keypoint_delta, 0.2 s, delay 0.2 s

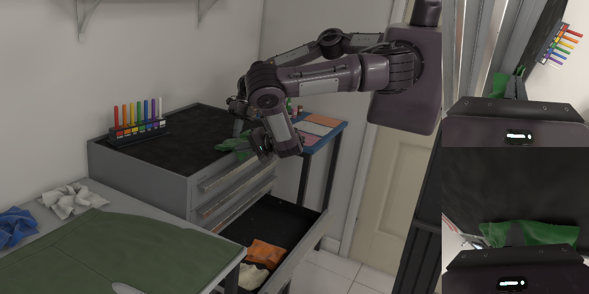R 98 567 1477, -17 84 -52, 70 47 54, 0. L 103 554 1311, -71 43 55, -53 -85 -2, 2. Base. Camera 1545, 3 39 92, 100 -7 0

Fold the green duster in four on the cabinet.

R500501500 L500500500494491500505508500 B500500500
